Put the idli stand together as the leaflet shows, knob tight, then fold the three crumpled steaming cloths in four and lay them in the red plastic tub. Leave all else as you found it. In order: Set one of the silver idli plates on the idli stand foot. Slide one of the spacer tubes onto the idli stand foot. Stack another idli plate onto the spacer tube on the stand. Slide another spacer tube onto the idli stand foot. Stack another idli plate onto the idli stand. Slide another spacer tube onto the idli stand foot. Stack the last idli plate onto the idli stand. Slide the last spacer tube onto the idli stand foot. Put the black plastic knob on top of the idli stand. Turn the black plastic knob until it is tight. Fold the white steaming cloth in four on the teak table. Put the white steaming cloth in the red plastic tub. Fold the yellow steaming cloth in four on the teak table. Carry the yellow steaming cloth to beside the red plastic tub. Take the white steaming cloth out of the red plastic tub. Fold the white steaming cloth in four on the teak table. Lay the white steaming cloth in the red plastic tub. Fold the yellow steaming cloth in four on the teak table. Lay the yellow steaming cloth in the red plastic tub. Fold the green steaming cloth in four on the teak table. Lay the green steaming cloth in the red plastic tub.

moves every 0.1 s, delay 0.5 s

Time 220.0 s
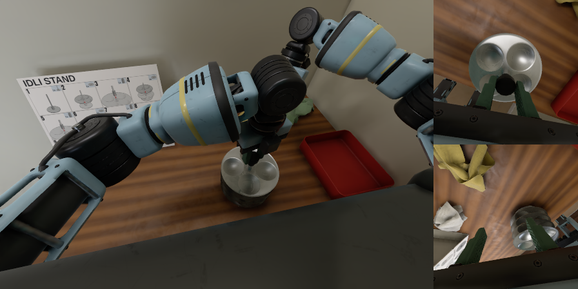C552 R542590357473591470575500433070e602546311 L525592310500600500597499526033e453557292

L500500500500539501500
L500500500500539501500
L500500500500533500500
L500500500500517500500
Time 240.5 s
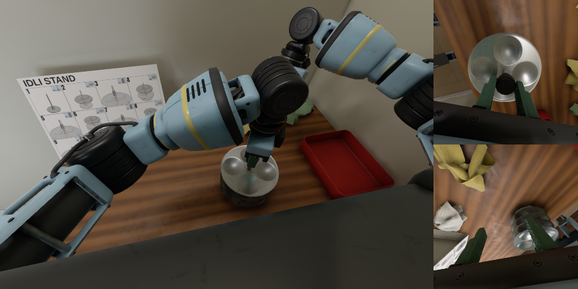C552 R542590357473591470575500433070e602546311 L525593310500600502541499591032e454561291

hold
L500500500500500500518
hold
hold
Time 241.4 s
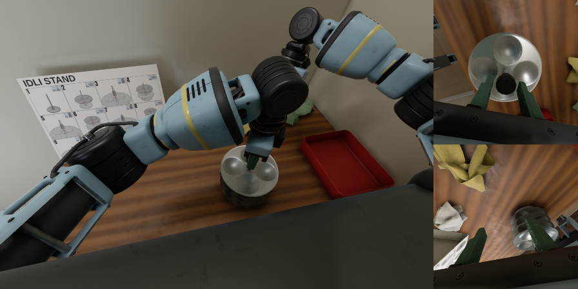C552 R542590357473591470575500433070e602546311 L525593309499600501530499595050e455562290

L500500500500456500500
L500500500500450500500
L500500500501450499500
L500500499501453500500
L500500499500469500500
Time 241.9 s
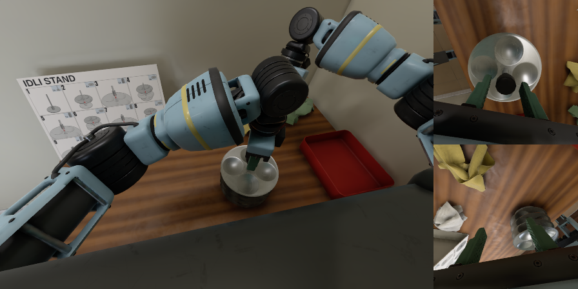C552 R542590357473591470575500433070e602546311 L525593309499600501510499599050e455563290

hold
hold
L500500501500500500500
hold
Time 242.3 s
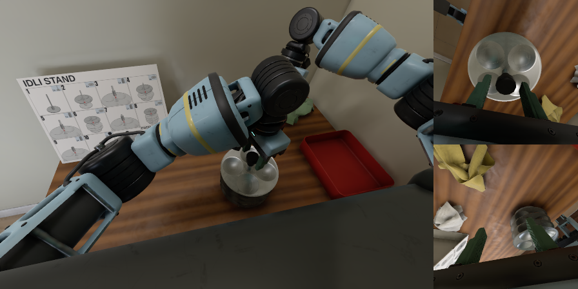C552 R542590357473591470575500433070e602546311 L525593309499600501440499580050e458567288

hold
hold
L500500500500500500493
hold
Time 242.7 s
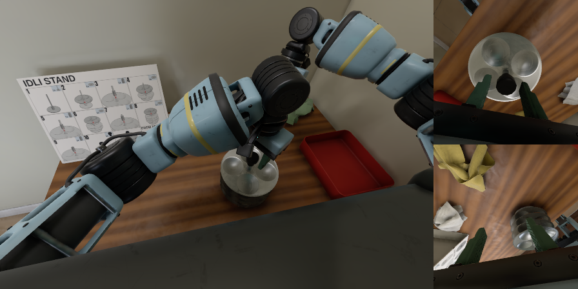C552 R542590357473591470575500433070e602546311 L525593309498600500432499574050e458567288

hold
L500500500500500500493
hold
L500500500500500500493
hold
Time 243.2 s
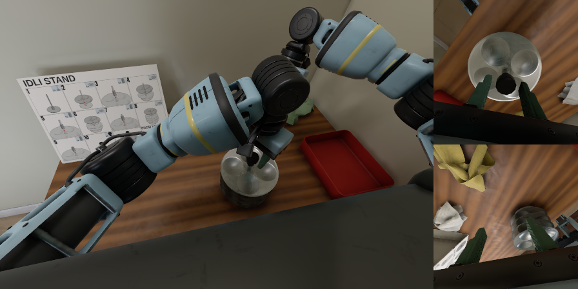C552 R542590357473591470575500433070e602546311 L525592310498600500432499574043e458567288

L500500500500500500493
hold
hold
hold
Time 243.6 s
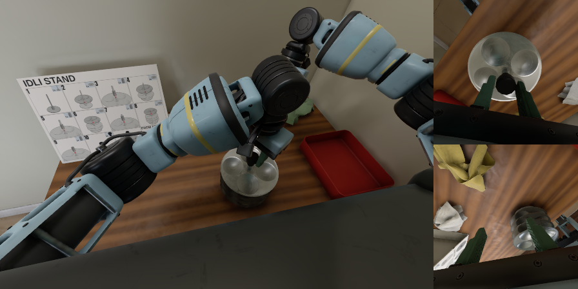C552 R542590357473591470575500433070e602546311 L525592310498600500432499574033e458567288

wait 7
L500500500500502500500
L500500500500506500500
L500500500500510500500
L500500500500511500500
L500500500500499500500
L500500500500494500500
hold
hold
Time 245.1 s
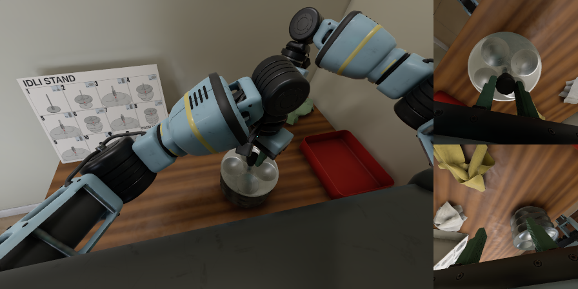C552 R542590357473591470575500433070e602546311 L525592310499600500437499577032e458566288

hold
L500500500500500500518
hold
hold
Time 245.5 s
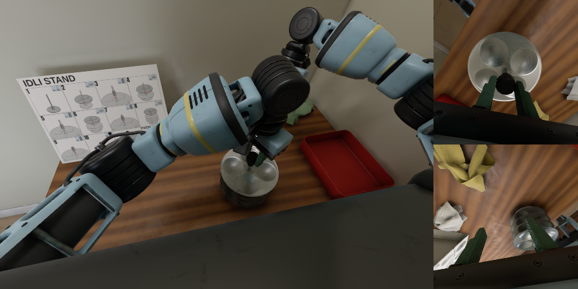C552 R542590357473591470575500433070e602546311 L525592310499600501438499578032e458567288

hold
hold
hold
L500500500500490500500
L500500500500471500500
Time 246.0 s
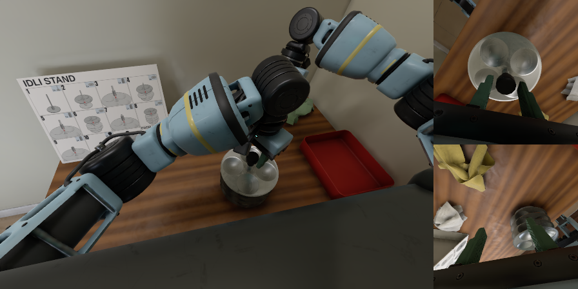C552 R542590357473591470575500433070e602546311 L525592310499600500438499578050e458567288

L500500499500456500500
L500500499501451500500
L500500500501450499500
L500500500500453499500
L500500500500470500500
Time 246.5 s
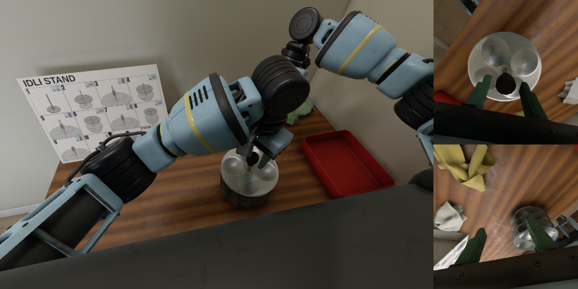C552 R542590357473591470575500433070e602546311 L525593310498600500423499564050e458567288

L500500500500489500500
hold
hold
hold
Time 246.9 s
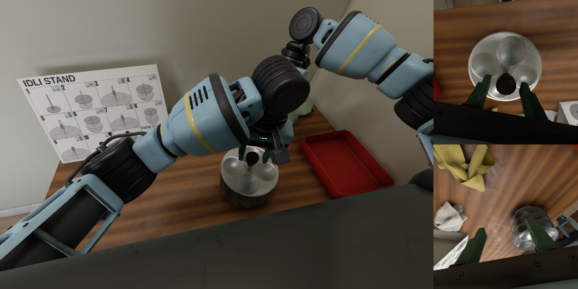C552 R542590357473591470575500433070e602546311 L525593309499600499400499495050e458567288

L500500500500500500460
L500500500500500500460
L500500500500500500460
L500500500500500500467
hold
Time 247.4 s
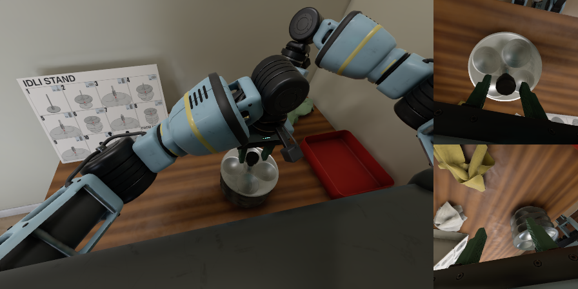C552 R542590357473591470575500433070e602546311 L525593309499600499401499485050e458567288

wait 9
L500500500500502500500
L500500500500506500500
L500500500500509500500
L500500500500510500500
L500500500500511500500
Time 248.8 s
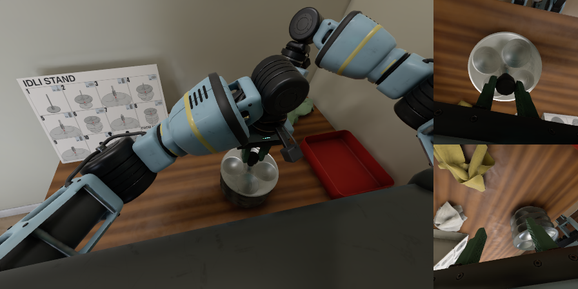C552 R542590357473591470575500433070e602546311 L525593309499600499401499485032e458567288

L500500500500511500500
L500500500500511500500
L500500500500511500500
L500500500500510500500
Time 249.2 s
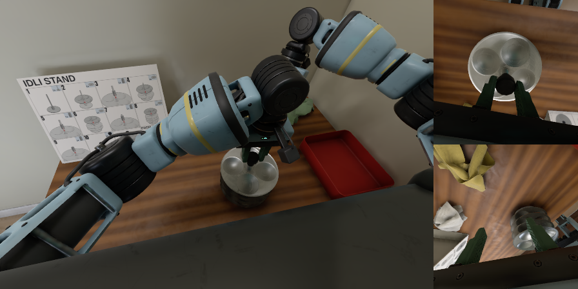C552 R542590357473591470575500433070e602546311 L525593309499600499400499496032e458566288

L500500500500497500500
hold
hold
hold
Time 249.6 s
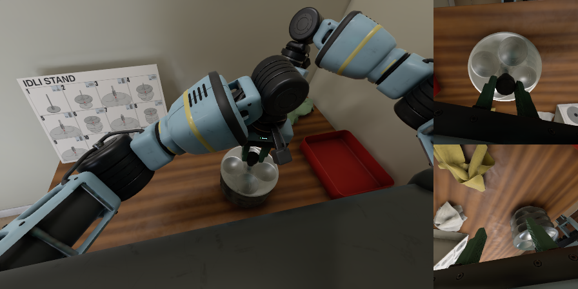C552 R542590357473591470575500433070e602546311 L525593309499600500401499512032e457565289

L500500500500499500500
L500500500500499500518
hold
hold
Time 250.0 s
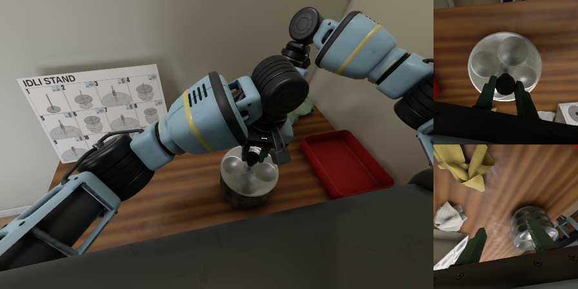C552 R542590357473591470575500433070e602546311 L525593309499600500400499510032e457566289

hold
hold
hold
R500500500500500500465
hold
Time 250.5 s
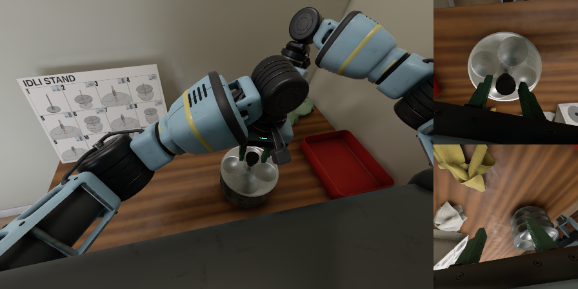C552 R542590357473591470575500433070e602546311 L525593309499600500400499509050e457566289

hold
hold
hold
hold
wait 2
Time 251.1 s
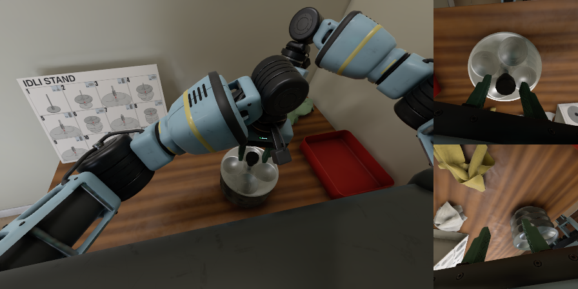C552 R542590357473591470575500433042e602546311 L525593309499600500400499509050e457566289

L500501500500498500470
L500501500500497499490e497496502
L501501500500496499500e495494503
L500501500500496499500e496495503
Le497498501
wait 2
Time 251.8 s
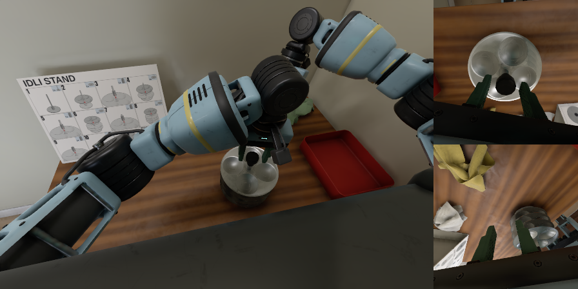C552 R542590357473591470575500433035e602546311 L525593309499600500400499507039e457565289

hold
L500500501500500500460
hold
hold
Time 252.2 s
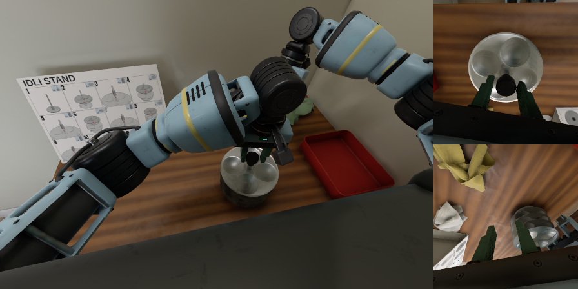C552 R542589357473591470575500433035e602546311 L525593309500600500400500503040e455564290

hold
hold
hold
L501501500
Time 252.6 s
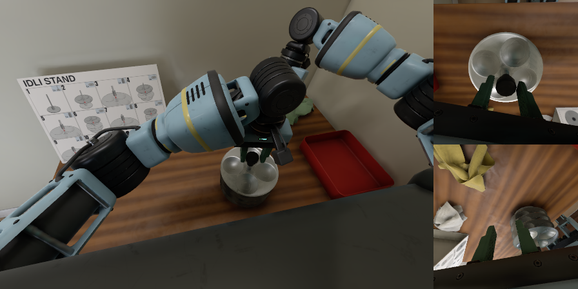C552 R542590357473591470575500433035e602546311 L525593309500600499400500503033e455564290

L501504500
L501506500
L501508500
hold
L501507500
hold
L501506500
L501506500500501500500
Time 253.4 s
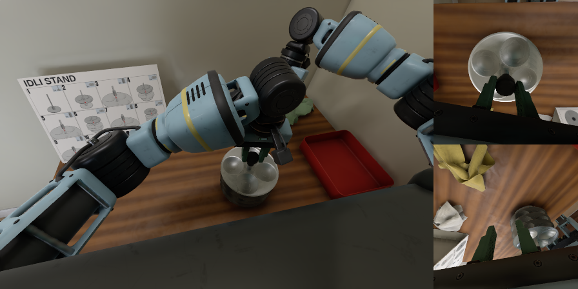C552 R542590358473591470575500433035e602546311 L525593310500600500400500503032e456564290

L501506500500503500500
L501506500500504500500
L501507500500505500500
L501506500500505500500
hold
L501507500499503500500
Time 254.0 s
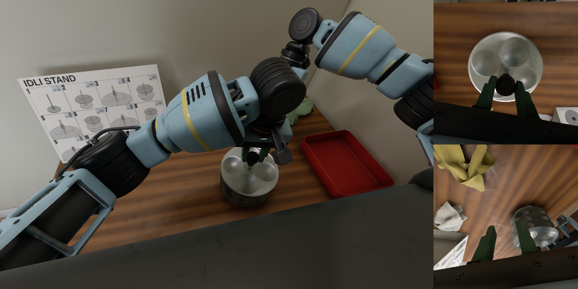C552 R542590357473591470575500433035e602546311 L525593310500600500400500504032e456564290

hold
L501507500500503500500
hold
L501506500500503500500
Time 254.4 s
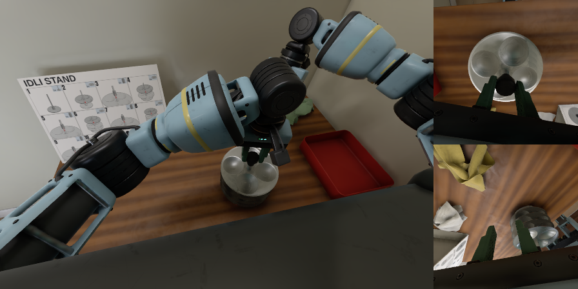C552 R542590357473591470575500433035e602546311 L525593310500600500400500509032e455564290

L501506500499504500500
L501507500499505500500
L501507500500506500500
L501507500500505500500
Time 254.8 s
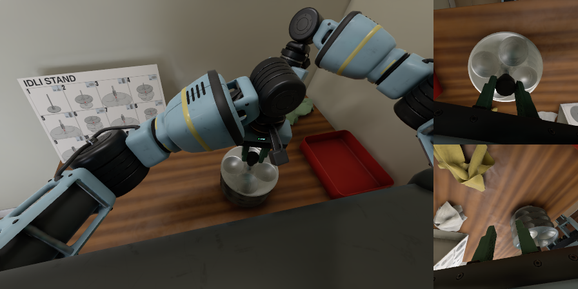C552 R542590357473591470575500433035e602546311 L525593310500600500401500512032e455564290

L501507500499504500500
hold
L501506500500502500500
L501506500500503500500
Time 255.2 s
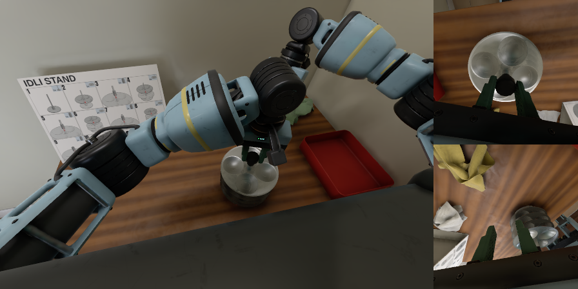C552 R542590357473591470575500433035e602546311 L525593310500600500401500516032e455563290

L501507500
L501507500499503500500
L501507500499505500500
L501507500500506500500
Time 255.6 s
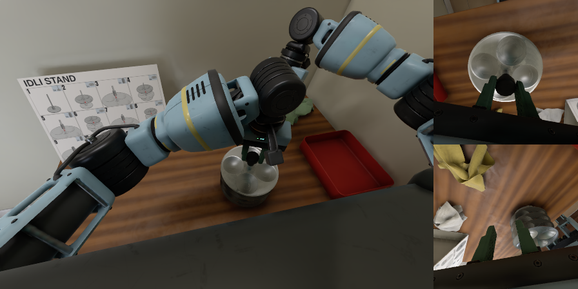C552 R542590357473591470575500433035e602546311 L525593310500600500402500520032e455563290

L501506500500505500500
L501507500500505500500
L501507500499506500500
L501506500499506500500
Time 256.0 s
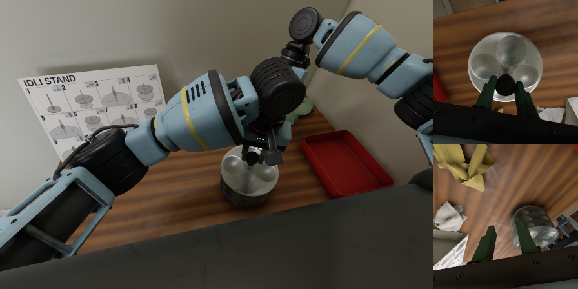C552 R542590357473592470575500433035e602546311 L525593310500600500403500524032e455563290

L501506500500506500500
L501507500500506500500
L501507500500506500500
L501507500499505500500
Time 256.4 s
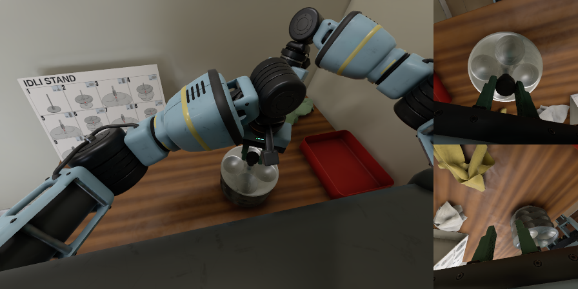C552 R542590357473591470575500433035e602546311 L525593310500600501405500530032e455563290

L501506500499506500500
L501507500500506500500
L501507500500506500500
L501507500499506500500
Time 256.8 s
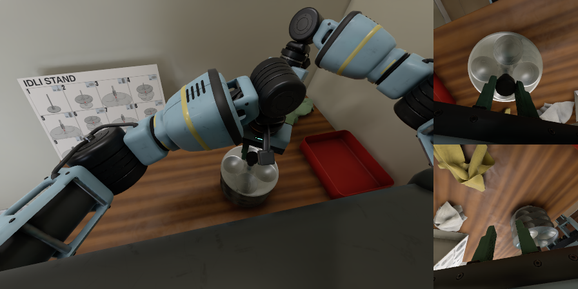C552 R542590357473592470575500433035e602546311 L525593310500600501407500537032e455562291

L501506500499506500500
L501507500500505500500
L501507500500505500500
L501507500499506500500
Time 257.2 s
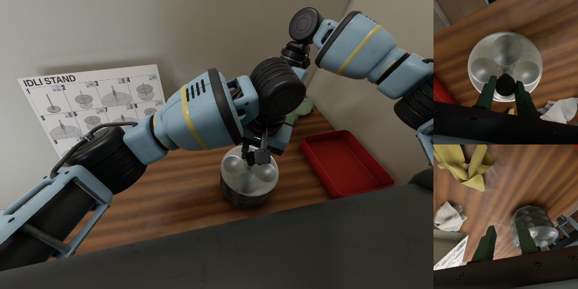C552 R542590357473591470575500433035e602546311 L525593310500600501410500543032e454562291

L501507500499506500500
L501507500500506500500
L501507500500506500500
L501507500499506500500
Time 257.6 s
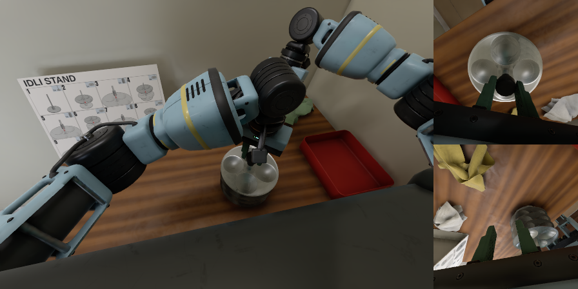C552 R542590357473591470575500433035e602546311 L525593310500600501413500549032e454562291

L501507500499506500500
L501507500500506500500
L501506500500506500500
L501507500499506500500
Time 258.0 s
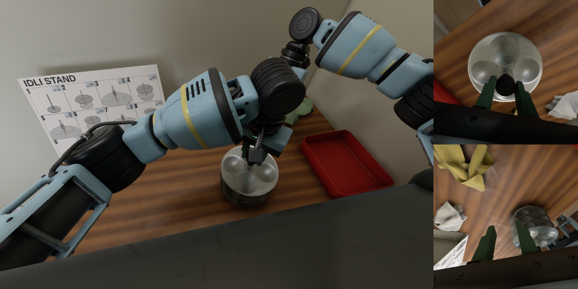C552 R542590357473592470575500433035e602546311 L525593310500600501417500555032e454561291

L501507500499506500500
L501507499500505500500
hold
hold
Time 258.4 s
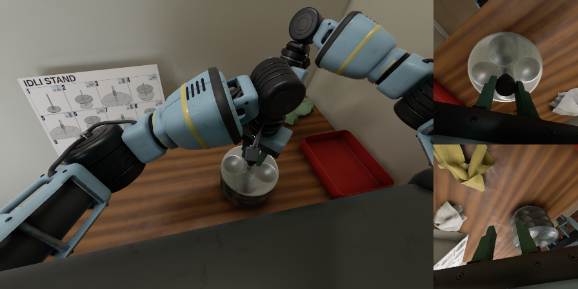C552 R542590357473591470575500433035e602546311 L525593310500600501421500561032e454561291

hold
L501507500499503500500
L501507500499505500500
L501508499499506500500
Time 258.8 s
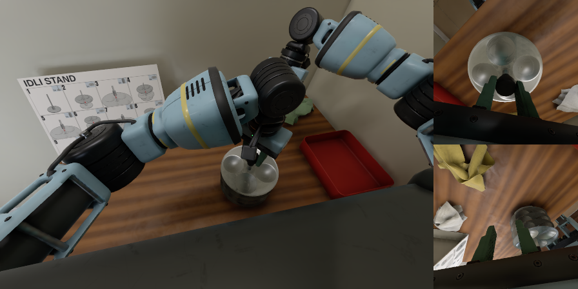C552 R542590357473591470575500433035e602546311 L525593310500600501424500565032e454561291

L501508499499507500500
L501508499499507500500
L501508499499507500500
L501508499499508500500
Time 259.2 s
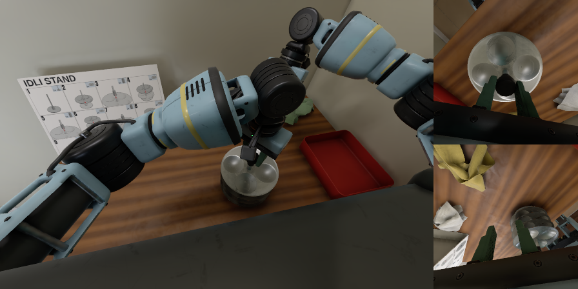C552 R542590357473591470575500433035e602546311 L525593310500600501425500567032e454560291

L501508499499508500500
L501508499499507500500
L501508499499507500500
L501508499499506500500
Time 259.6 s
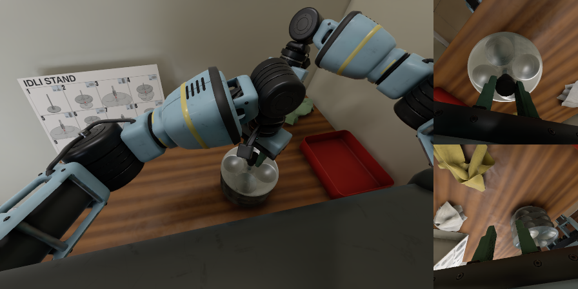C552 R542590357473591470575500433035e602546311 L525593310500600501431500572032e454560291

L501508499499505500500
L501508499499504500500
L501508499499504500500
L501508499499504500500
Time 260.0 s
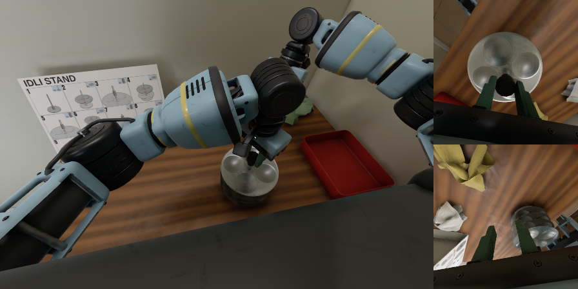C552 R542590357473591470575500433035e602546311 L525593310500600501438499578032e453560291

hold
L501508499499504500500
L500508499499506500500
L500508499499507501500
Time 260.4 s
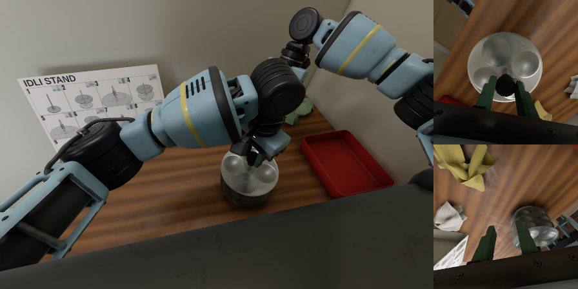C552 R542590357473591470575500433035e602546311 L525594310500600501442500581032e453560291

L500508499499507501500
L501508499500507500500
L501508499500508500500
L501508499499508500500
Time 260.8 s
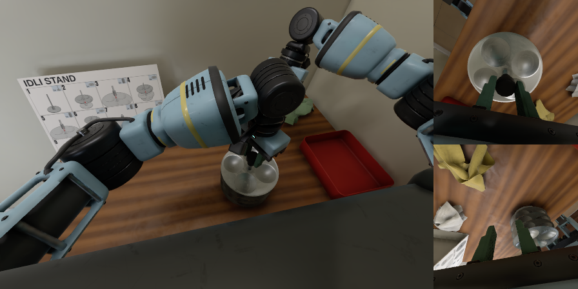C552 R542590357473591470575500433035e602546311 L525594310500600500445500583033e453559291

L501508499499507500500
L500508499499507500500
L500508499499507500500
L500507499499507501500
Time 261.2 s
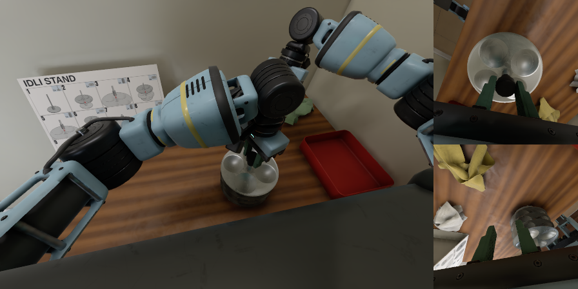C552 R542590357473591470575500433035e602546311 L525594310500600501452499588033e453559292

L500507499499507501500
L501508499499507500500
L501508499499507500500
L500508499499506500500
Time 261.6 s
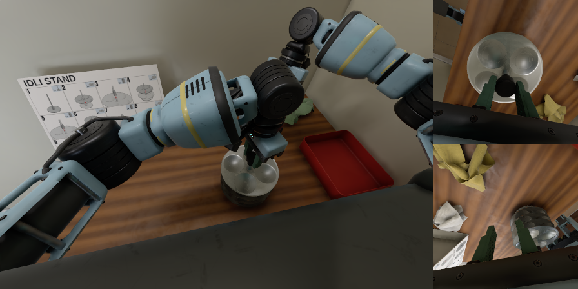C552 R542590357473591470575500433035e602546311 L525594310500600501461500592033e453559292

L500508499499505500500
L500508499499504500500
hold
L501508499499503501500
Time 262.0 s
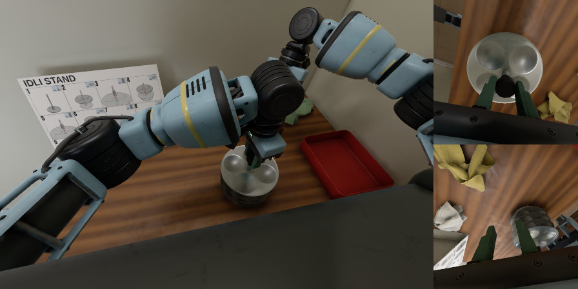C552 R542590357473591470575500433035e602546311 L525594310500600501468500595033e453559292

L501508499499504501500
L500508499500505500500
L500508499500506500500
L500508499499506500500
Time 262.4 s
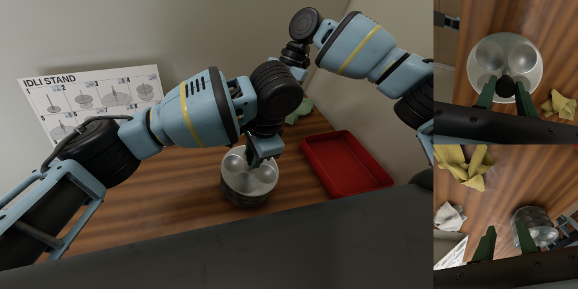C552 R542590357473591470575500433035e602546311 L525595310500600500473500596032e452559292

L501508499499507500500
L500508499499507501500
L500507499499507501500
L500508499499507500500
